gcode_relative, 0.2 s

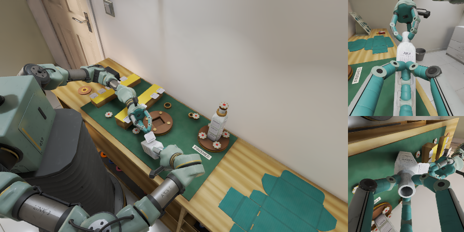R 536 -97 194, -28 66 -69, 8 74 67, 23, tips 0 -19 146, 16 10 146, -17 11 146. L 485 41 181, 35 -93 -9, -78 -35 51, 0, tips 0 7 147, 6 -5 147, -7 -4 147. Base. Camera 492 -510 898, 14 65 -75, 99 -16 4

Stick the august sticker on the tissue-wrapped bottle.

T1 G91 G1 X3.6 Y-10.7 Z-9.8 A3.7 B1.2 C0.0 S8.0
T2 G91 G1 X2.0 Y-7.6 Z-3.5 A2.4 B0.6 C0.5 S0.1
